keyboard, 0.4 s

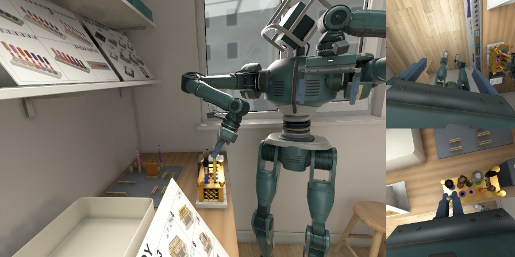R 66 298 750, -47 88 6, 12 0 99, 9. L 377 85 579, 0 100 0, -84 0 54, 110. Base. Camera 517, -2 24 97, 100 6 0

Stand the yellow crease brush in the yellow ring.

R> f39 x9
